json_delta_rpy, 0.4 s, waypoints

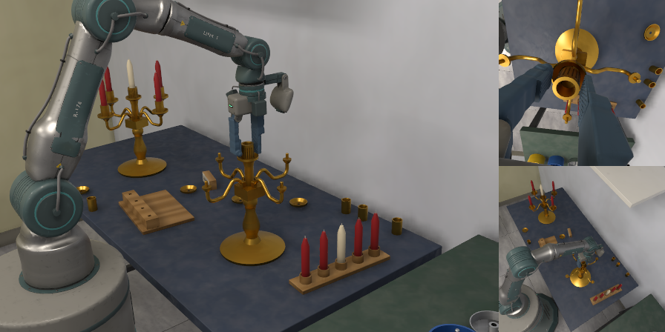R 566 -51 293, 0 0 -100, 98 -19 0, 43. Base. Camera -338 -1149 841, 58 72 -39, 77 -64 -5

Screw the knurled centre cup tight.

{"arm": {"position": {"x": -5.4, "y": 17.4, "z": -0.1}, "rotation": {"roll": -0.1, "pitch": 0.2, "yaw": 51.8}}, "base": {"forward": 0.0, "left": -0.2, "turn_left": 0.0}}
